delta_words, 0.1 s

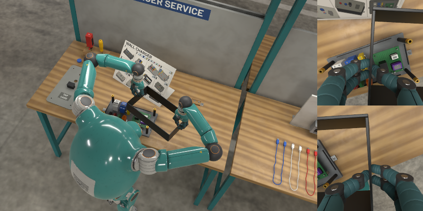R 247 1552 965, -1 100 0, 76 1 -65, 0, tips 0 -7 144, 12 7 146, -12 7 146. L -11 1555 1182, 1 100 -1, 76 -1 -65, 0, tips 0 8 144, 12 -6 146, -12 -6 146. Base. Camera 1737, 6 81 58, 100 -8 0

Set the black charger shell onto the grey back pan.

R right 1 down 1 near 1 tipaway 0t500538469i500469480m500468479 L right 1 away 1 tipaway 0t500462469i500533477m500532478 B473503568
